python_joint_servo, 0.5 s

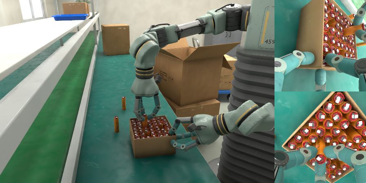R joints 73 45 -73 78 -139 112 114, 566 -339 859, 0 0 -100, 50 87 0, 12, tips 0 -13 145, 12 8 145, -13 7 145. L joints 55 -1 -66 57 -104 51 -66, 563 -218 817, 8 -84 -53, 5 -53 85, 21, tips 0 17 146, 17 -9 146, -16 -9 146. Torso joints 345. Camera 1112 43 1223, -74 -56 -37, -60 80 -2
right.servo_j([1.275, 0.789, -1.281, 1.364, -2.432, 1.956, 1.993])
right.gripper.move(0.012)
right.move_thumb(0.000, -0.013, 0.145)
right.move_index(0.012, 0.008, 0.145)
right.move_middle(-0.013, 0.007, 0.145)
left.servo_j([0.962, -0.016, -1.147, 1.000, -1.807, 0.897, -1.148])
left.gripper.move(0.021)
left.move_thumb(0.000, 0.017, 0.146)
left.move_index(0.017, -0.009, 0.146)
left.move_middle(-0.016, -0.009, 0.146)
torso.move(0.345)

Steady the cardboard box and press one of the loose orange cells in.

right.servo_j([1.246, 0.785, -1.274, 1.355, -2.435, 1.927, 2.002])
right.gripper.move(0.000)
right.move_thumb(0.000, -0.002, 0.139)
right.move_index(-0.005, -0.001, 0.135)
right.move_middle(0.004, -0.001, 0.135)
left.servo_j([0.961, -0.021, -1.146, 0.994, -1.807, 0.893, -1.149])
left.gripper.move(0.006)
left.move_thumb(0.000, 0.014, 0.145)
left.move_index(0.012, -0.007, 0.143)
left.move_middle(-0.009, -0.005, 0.143)
